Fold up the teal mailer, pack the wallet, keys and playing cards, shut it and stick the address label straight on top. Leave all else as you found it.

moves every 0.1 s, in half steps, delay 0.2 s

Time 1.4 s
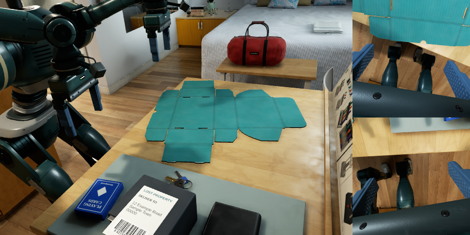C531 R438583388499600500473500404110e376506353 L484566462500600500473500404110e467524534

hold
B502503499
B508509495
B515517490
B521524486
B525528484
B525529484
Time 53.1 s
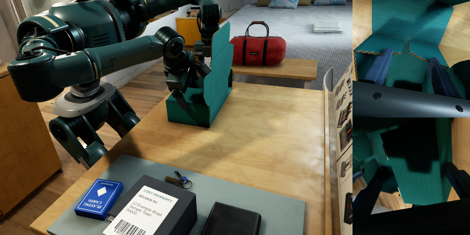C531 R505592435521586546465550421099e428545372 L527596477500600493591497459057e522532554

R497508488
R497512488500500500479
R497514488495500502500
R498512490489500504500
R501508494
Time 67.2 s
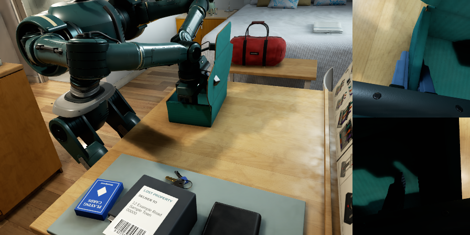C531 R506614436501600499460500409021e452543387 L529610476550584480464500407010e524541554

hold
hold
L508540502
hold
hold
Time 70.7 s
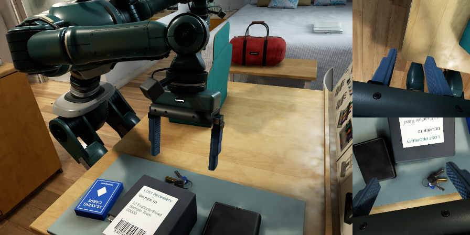C531 R496581340486596476412499548104e431532375 L520583516500600500458500409044e511534589

hold
R503500499
hold
R502500501500500500500
hold
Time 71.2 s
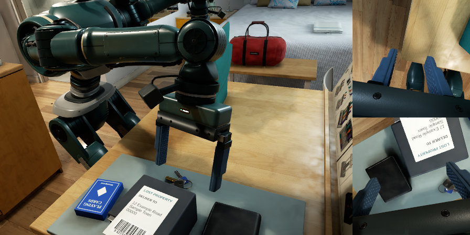C531 R497581333481595476422500563104e441534380 L520583516500600500457500409044e511534589

L499498502
hold
L499498502
hold
hold
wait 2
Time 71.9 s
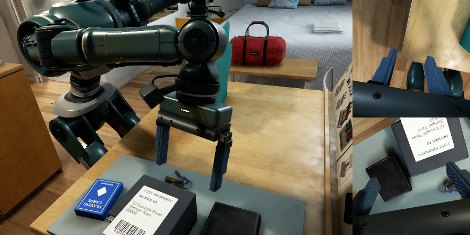C531 R497581333481595476422500563104e441534380 L520583516500600500458500409044e510534589

B500499502
B499497503
B499496504
B498496505
B498495507
B498494508
B498493509
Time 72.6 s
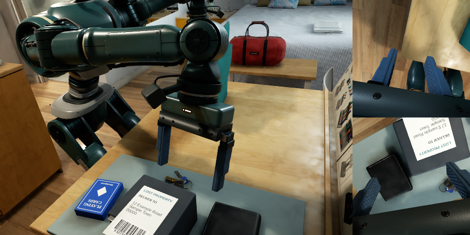C531 R498581333481595476422500562104e441534379 L519583516500600500458500409044e508534590

B498492510
B497491510
B497491511
B497490512
B497490512
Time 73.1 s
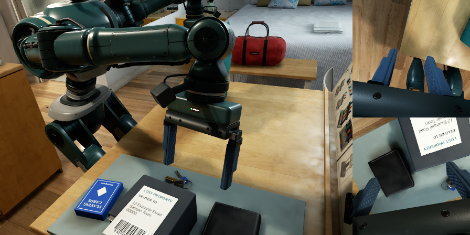C531 R502581333482595475419500559104e443534377 L515583517500600500462500408044e502534590

B497490512
B497490512
B497490512
B497490512
B497490512
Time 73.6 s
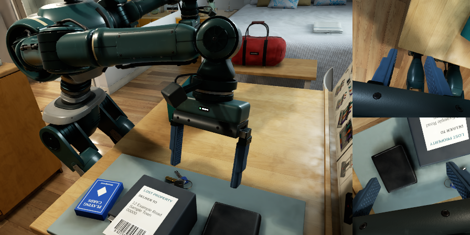C531 R505581333483595474417500555104e445534374 L511583517500600500466500406044e495534590

B497491512
B497491511
B497492510
B497492509
B498493509
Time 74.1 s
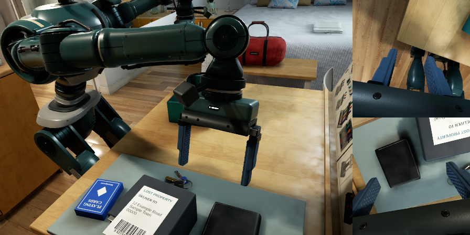C531 R509581333484595474414500552104e447534372 L506583518500600500470500405044e487534589

B498494508
B498495506
B499496505
B499497504
hold
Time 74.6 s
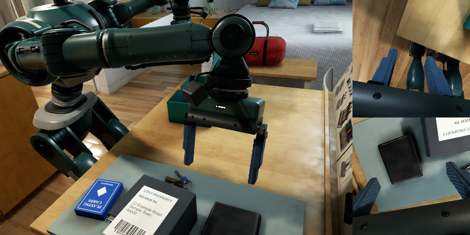C531 R511581334485595473413500549104e448534370 L503583518500600500473500404044e481534589

B500499501
hold
B500499501
B499499502
B499498503
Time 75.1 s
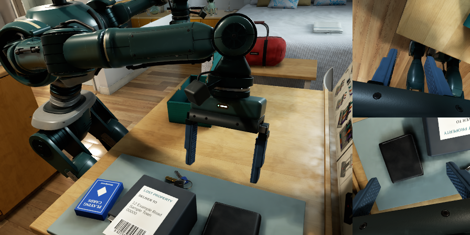C531 R512581334485595473412500548104e448534370 L502583518500600500474500403044e480534588

B499497503
B499496504
B499496504
B499496505
B499496505
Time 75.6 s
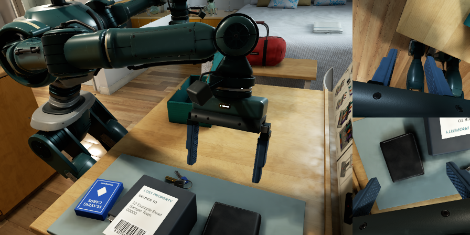C531 R513581334486595473412500547104e449534369 L501583518500600500475500403044e478534588

B498496506
B498495506
B498495506
B499495506
B499495506
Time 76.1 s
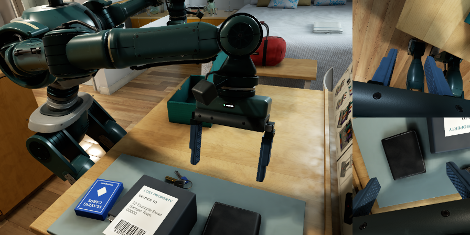C531 R515581334486595473411500546104e450534368 L499583518500600500477500403044e475534588

B499495506
B498496506
B498496505
B499496504
B499497503
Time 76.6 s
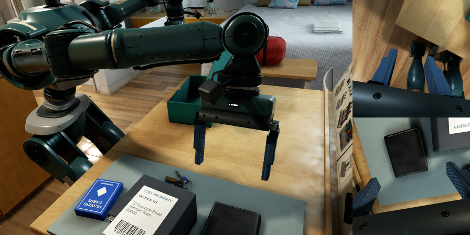C531 R517581334487595472410500544104e451534367 L497583518500600500479500402044e471534587

B499498503
B499498503
hold
hold
hold
